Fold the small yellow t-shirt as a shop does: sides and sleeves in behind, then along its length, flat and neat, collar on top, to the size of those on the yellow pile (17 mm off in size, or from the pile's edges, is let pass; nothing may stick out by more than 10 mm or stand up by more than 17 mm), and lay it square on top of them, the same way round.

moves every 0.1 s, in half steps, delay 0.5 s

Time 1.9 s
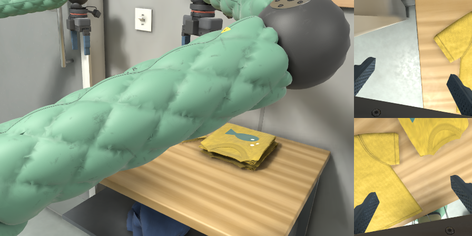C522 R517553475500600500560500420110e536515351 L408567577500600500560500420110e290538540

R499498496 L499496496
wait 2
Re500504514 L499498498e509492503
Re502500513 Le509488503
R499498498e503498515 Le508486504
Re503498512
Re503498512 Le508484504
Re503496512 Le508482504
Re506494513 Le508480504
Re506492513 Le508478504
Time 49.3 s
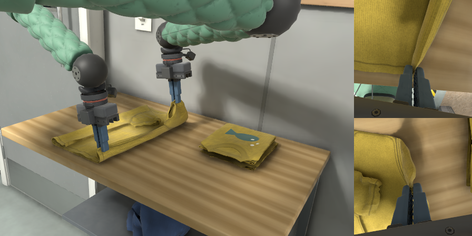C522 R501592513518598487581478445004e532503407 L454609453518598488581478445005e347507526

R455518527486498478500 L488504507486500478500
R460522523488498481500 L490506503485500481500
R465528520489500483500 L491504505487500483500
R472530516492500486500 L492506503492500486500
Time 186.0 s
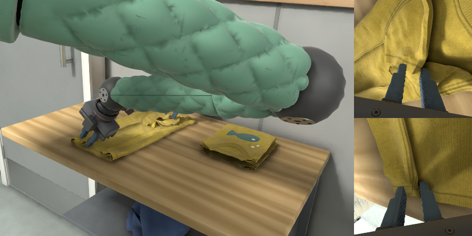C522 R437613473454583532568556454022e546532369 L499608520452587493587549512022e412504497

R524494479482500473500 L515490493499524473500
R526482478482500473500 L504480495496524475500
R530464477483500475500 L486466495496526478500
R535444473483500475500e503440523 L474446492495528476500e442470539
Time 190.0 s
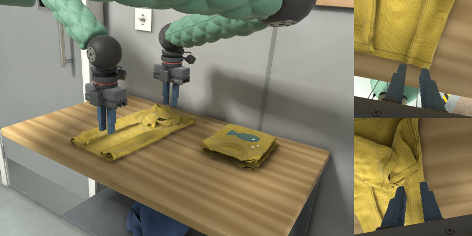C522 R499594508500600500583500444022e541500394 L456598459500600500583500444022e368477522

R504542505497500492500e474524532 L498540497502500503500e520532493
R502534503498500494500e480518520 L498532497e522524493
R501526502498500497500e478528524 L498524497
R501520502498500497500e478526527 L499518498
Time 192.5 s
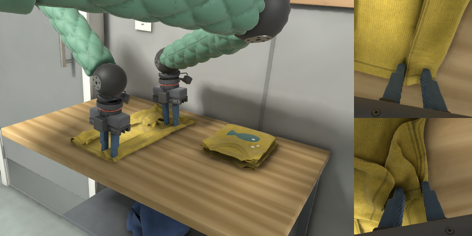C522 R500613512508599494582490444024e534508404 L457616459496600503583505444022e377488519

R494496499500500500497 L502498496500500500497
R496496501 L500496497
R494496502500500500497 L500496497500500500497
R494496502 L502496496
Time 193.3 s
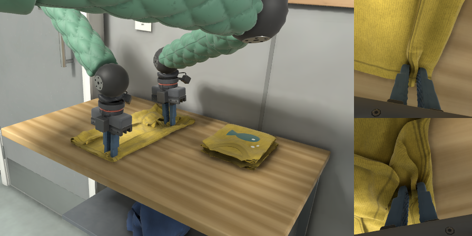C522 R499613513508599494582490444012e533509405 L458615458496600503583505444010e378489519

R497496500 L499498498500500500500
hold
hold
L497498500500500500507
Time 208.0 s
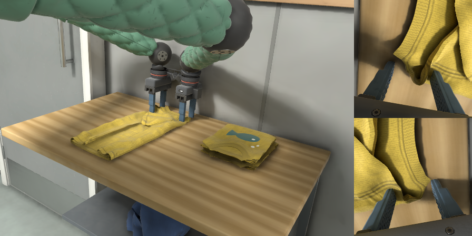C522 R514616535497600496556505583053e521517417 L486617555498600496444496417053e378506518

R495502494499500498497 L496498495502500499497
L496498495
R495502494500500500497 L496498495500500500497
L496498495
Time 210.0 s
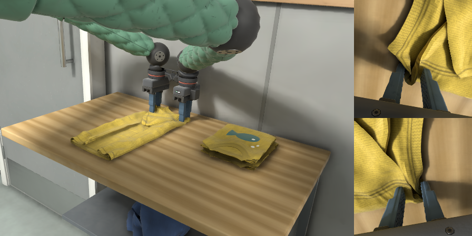C522 R512616532497600497556504583023e524516414 L484616551498600496444496417022e375505519

R497502492500500500497 L496498495500500500497
L496498495
R495502494500500500497 L496498495500500500497
R495502494 L496498495
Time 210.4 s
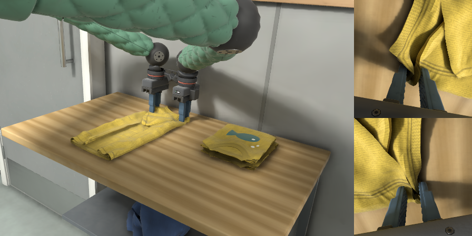C522 R512616531497600496556505583017e525516413 L483616551498600496444496417017e374505519

R497502492500500500497 L496498495502500499497
hold
R496502495500500500497 L496500498501500502497
hold
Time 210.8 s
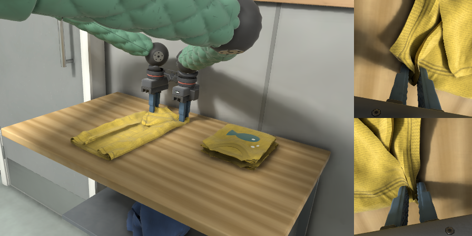C522 R511616530497600496556505583013e525516413 L483616550498600496444495417012e374505519

R498502497 L499500498500500500500
hold
hold
R498500497 L498498497
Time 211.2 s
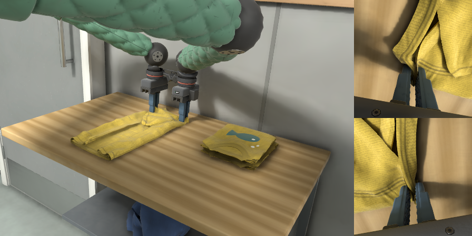C522 R511616530497600496556505582007e525516412 L483616550498600497444496417005e373504520

R497494492502500499500e487504513 L495492494e517508492
R493486488 L493484490502500499500
R489476483503500498500 L490474487503500498500
R488470481503500498500 L486468485504500499500
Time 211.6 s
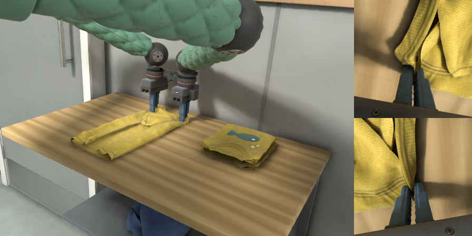C522 R511616530497600496556505582008e525516412 L483616550498600497444496417005e373504520

R487464480505500496500 L485464481506500498500
R484464479505500496497 L486464478505500496500
R483462475505500496500 L483460478505500496500
R482458473505500496500 L483458475505500496500e488480504
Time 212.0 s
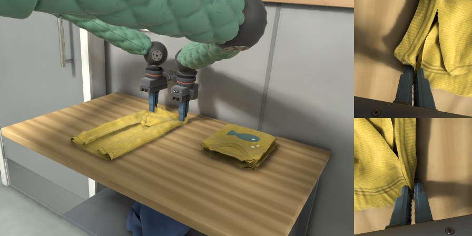C522 R510614528498600498556503583007e528513411 L482614548498600497444497417004e371501521

R480452470506500495500e513478487 L478452471506500495500e486472508
R477448467506500495500e515472483 L476448465506500495500e479468506
R473442465508500494500e515472481 L475444464508500494500
R472446461508500494507e515478481 L472444461509500495500
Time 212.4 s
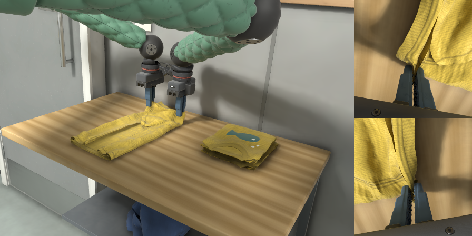C522 R507607524501600501557499582005e532508406 L479607544501600501444501417004e365495523

R472444461509498495500e515476481 L472442461509500495500
R472446461509500495500 L472444461508500494500
R472440461508500494500 L472442461508500494500
R471438459508500494507 L470440460508500494500
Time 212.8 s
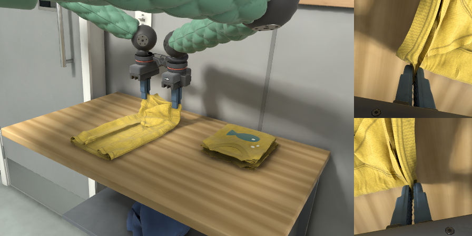C522 R503598518504600506556492582005e538501399 L474597538505600506444508418004e358484525

R468438459508500494500 L470438458508500494500e477464500
R469442456508500494500 L467440457509500495500
R468446459508500494500 L470448458511500494500
R470458458508500494500 L468458459508500494500
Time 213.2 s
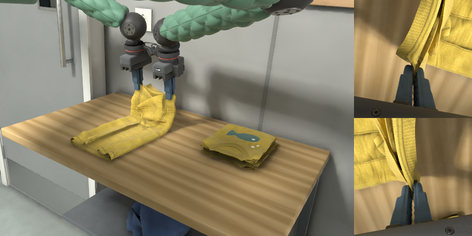C522 R497586510508599513556485582006e543493392 L469586530509599513444515418004e349475526

R470466460508500494500e506486488 L470466460508500494500
R472474464508500494500e506488488 L471474462508500494500
R472482464509500495500e502494493 L471484462509500495500
R471490462508500494500 L471490462508500497500
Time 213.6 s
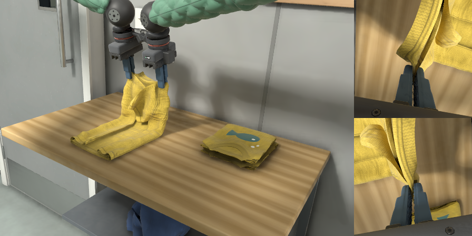C522 R491574501513597519555477580006e546486386 L463574522513597520445524420004e342465526

R471496462508500494500 L472496461508500494500
R470510460508500494500 L470510460508500494500e494510502
R467520460511500494500 L467520460510500493500e501518502
R468524462511500494500 L468524462511500494500e501522504
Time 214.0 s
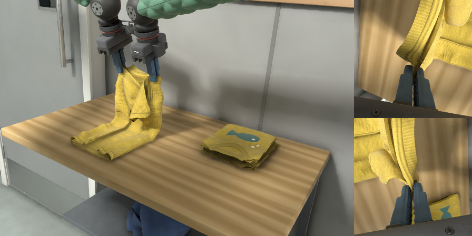C522 R485569494517595525554470579006e548483382 L456569514517595525446531421004e336461526

R472528464510500493500 L470530465511500494500e506528505
R474532467510500493500 L474530467510500493500
R475532471510500493500 L477532470508500494500
R475536471508500494500 L477536470508500494500
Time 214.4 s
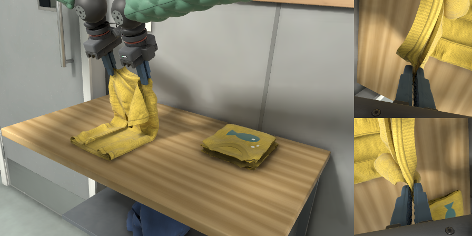C522 R479571486521593531552462576006e549484380 L451571506521593531448538424004e333461526

R475538471508500494500 L478538471511500494500
R479538473511500494500 L479538473511500494500
R478540471511500494500e496536508 L479540473508500494500e515540503
R482538473508500494500 L479540473508500494500e511544504
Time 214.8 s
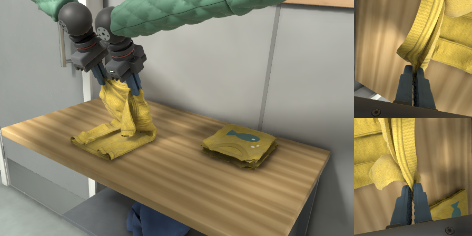C522 R474578479526589538550455573006e549489380 L445577499526589537450545426004e332466527

R479538473508500494500 L479538473510500493500e495568506
R479540473508500494500 L479540473508500494500e485584507
R486524485 L486524485505500496500e487562503
R495508494 L494508495
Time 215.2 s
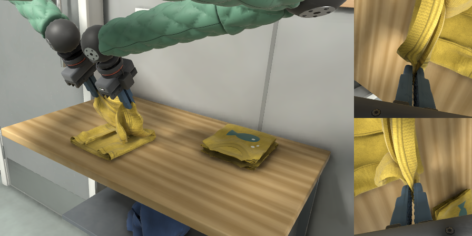C522 R469586474529585543548448570006e549496381 L441586494529585543452552430004e333474528

hold
hold
hold
hold
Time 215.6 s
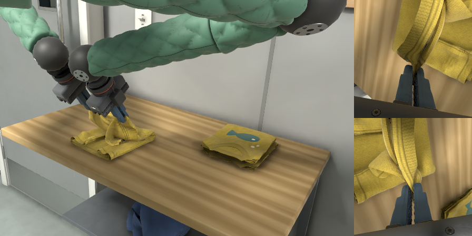C522 R466594469532582547546443568006e547503382 L437594490532582547454557432004e331487529

hold
R499496498502500499500
hold
hold
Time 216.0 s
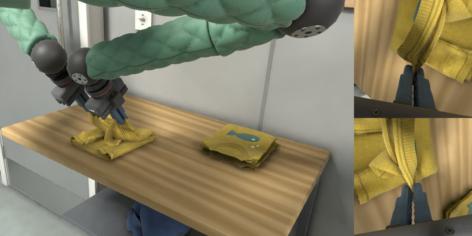C522 R466594469532582547546443568006e547502382 L437593490533582547454558432004e331487529

R493508490502500499500 L494506489504500499500
R487518483505500496500 L488516481506500498500
R485524477506500495500 L484524479506500495500
R486522478505500496500 L484522479506500495500
R487520483505500496500 L485522481505500496500
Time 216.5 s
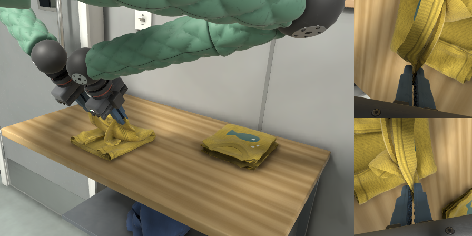C522 R466594470533582548546442567006e547502382 L437594490533582547454558432004e331487529

R489520486506500498500 L489518483505500496500
R492520486505500496500 L492520486
R492518486503500498500 L493520488503500498500e499540496
R491518489503500498500 L494518489503500498500e488546497
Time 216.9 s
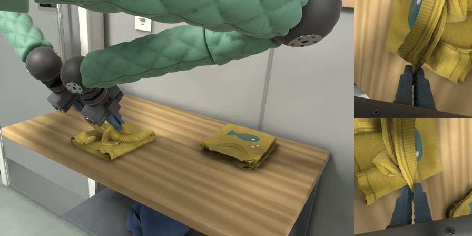C522 R463598466535579550545439566006e546507383 L435598486535579551456561435004e332493529

R491520489503500498500 L491518489505500496500e486550495
R493518490503500498500 L493518490e496536495
R495516491503500498500 L494518492504500499500e503524498
R497516492503500498500 L495516494504500499500
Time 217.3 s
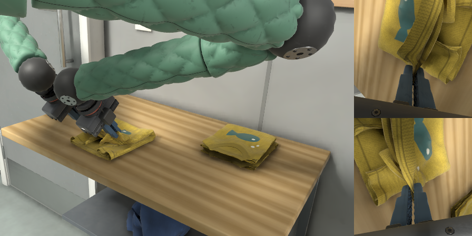C522 R461602463536577553543436564006e545512384 L433602484536577553457564436004e332499529

R497516492 L497514492
L498510494
hold
R499498498
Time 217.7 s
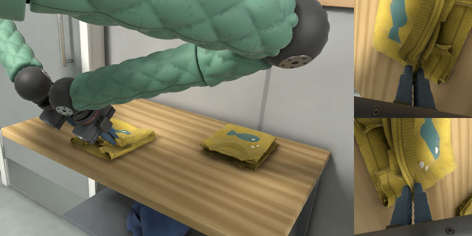C522 R460607462537575554542434562006e544516384 L432607482537575555458566438004e331507528

hold
hold
hold
hold
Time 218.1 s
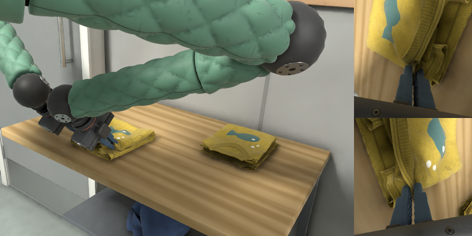C522 R460609461538575555542434562006e544518384 L431609481537574555458567439004e331509528

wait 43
R499498498500500500516 L499498498500500500518
hold
R499500498 L499500498498500501500
R500500497498500501500
R500500497497500502500e501492502 L499500498497500502500
R499500498495500504500 L499500498495500504500
R496500495494500505500 L498500494492500503500
R494500492490500507500 L494500489489500506500
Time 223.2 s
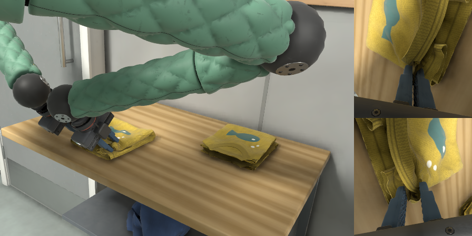C522 R460609461538575555542434562022e544518384 L431609481537575555458567439022e331509528

R491500485486500511500 L491500485486500511500
R488500481481500512500 L488498481483500513500
R486500478480500513500 L487500480480500513500
R486500478480500513500e504484499 L486500478480500513500e500480503
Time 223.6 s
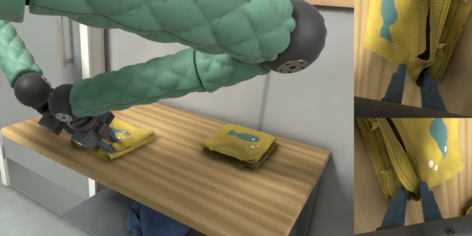C522 R460610461536577553543436564022e544517384 L431610481536577553456564437022e330508528

R486500478481500515500e503486498 L486500478480500513500
R487500480481500515500e503486498 L487500480481500515500
R487500480480500513500 L487502480481500515500
R487500480481500512500 L489500479481500512500
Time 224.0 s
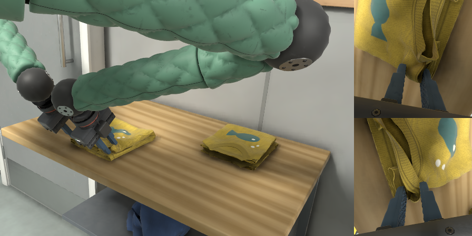C522 R458610458530585544548447570022e545515383 L429610478530585544452553430022e329506528

R486500478481500512500 L486500478483500511500
R487500480486500511500 L487498480486500511500
R487498480489500509500 L487498480487500510500
R487498480490500507500 L487498480489500509500
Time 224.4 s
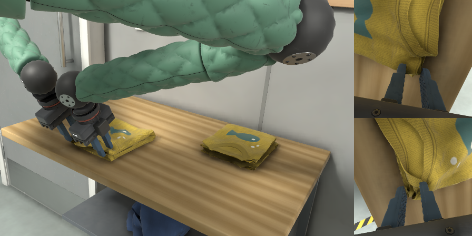C522 R455611454521592531552462576022e546512383 L427611475521592532448538424022e329502529

R486496478489500506500 L487496480490500507500
R487496480491500505500 L488496481492500506500
R489494483492500506500 L488496484494500505500
R493494488494500505500 L490494487492500503500
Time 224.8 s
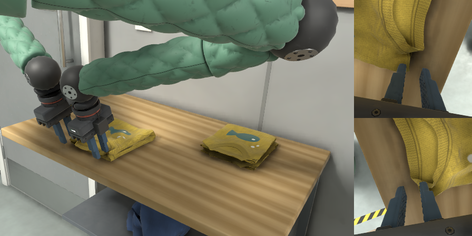C522 R452611450514597520555475580022e546512382 L424611471514597521445525420022e329501529

R497486492494504505500 L494484492492496503500
R501474494495508506500 L492474496494492502500e491482502
R506462495496514505500 L490462500494486502500
R510454493496518505500e511476484 L490454503494480502500
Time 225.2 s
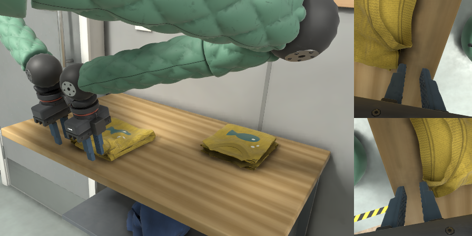C522 R450611446510599514556483581022e547512381 L422611467509599514444517419022e328500529

R511452494495522504500 L490452503494476502500
R512454496496524505500 L488454504494476502500
R512462499496526505500 L490460507493474500500
R514468499496530508500 L496466511493472500500
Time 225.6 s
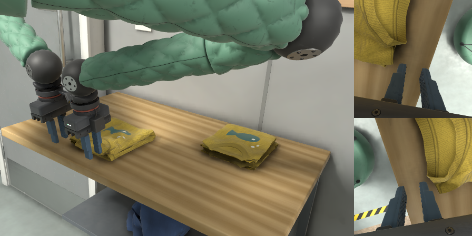C522 R450608445506599509560489580022e548510379 L420608466507599510447512416022e326497529

R516470505496532508500 L498472514493468500500e477490500
R518474507498534507500 L502474519492464499500
R520476510499536508500 L503476520493462498500
R519480508499538508500 L503480520492462499500
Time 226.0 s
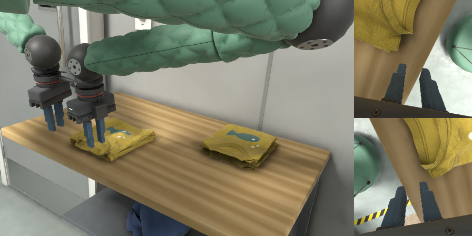C522 R452599445504600506572493569022e550505375 L418598467504600506462507408022e319494529

R517480512499538508500 L506480521492464499500
R514484512499536506500 L507484520492466499500
R513486513499534506500e502502493 L508486517493466498500
R510488513499532506500e500500497 L510488513494468499500e497502502
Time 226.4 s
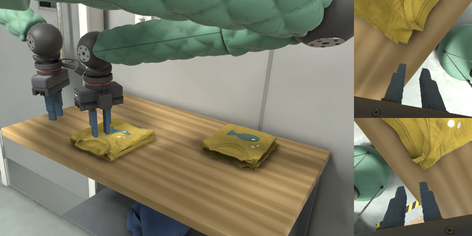C522 R456593446500600503586499551022e552505370 L418593471504600501485502401022e314492529

R508490514499532506500 L510490513494468499500e500502500
R507490512499532506500 L511490511494468499500e500504500
R509492511501532504500 L510492510494468499500e496506501
R509490511501530504500 L509490511494470499500
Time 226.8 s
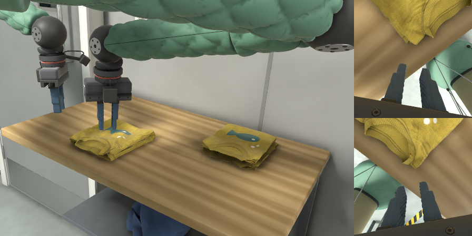C522 R459590449495600503596504526022e554505366 L419590475505600496511496401022e309493528

R509494511498530504500 L509492511494470499500
R508492514498530504500 L510492510496470498500
R508492514498530504500 L511492511496470498500
R507494512499530506500 L510494510497470500500
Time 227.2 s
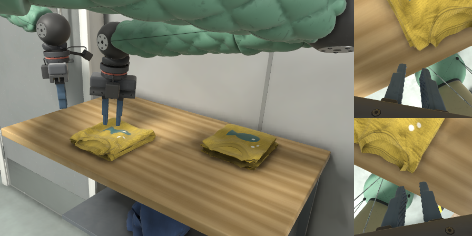C522 R461588452492600504600508503022e554505364 L421588478507600494533492406022e307493528

R507494512501528504500 L512494509497472500500
R507494512500528503500 L513494507497472500500
R507494512500528503500e498504507 L513496507497472500500e510502500
R505496514498528504500e498504507 L513496507497472500500
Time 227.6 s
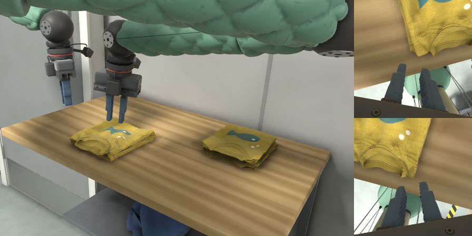C522 R463587455490599505598511482022e554507363 L424587481509599492553488416022e306494528

R505496514500528503500e498504507 L515496506497472500500
R503498510500526503500 L514496505497474500500
R502498506500516503500 L510498503497484500500
L503496500500494500500
